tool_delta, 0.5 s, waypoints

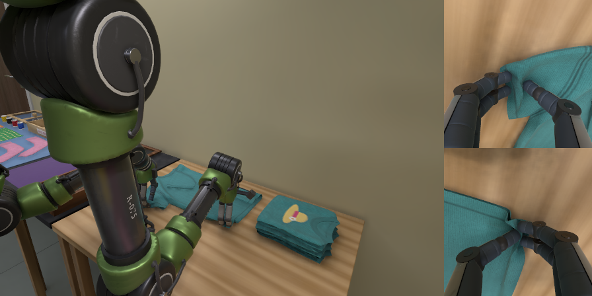R 33 542 702, 1 100 0, -20 0 -98, 0, tips 0 -6 139, 12 8 143, -12 8 142. L -246 538 797, 0 100 0, 32 0 95, 16, tips 0 16 146, 12 -17 147, -12 -17 146. Base. Camera 557, 1 38 93, 100 -3 0

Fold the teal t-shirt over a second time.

R500499502t500513495i500486496m500487496 L500499504500500500485t500489500i500509500m500509500 B500500500
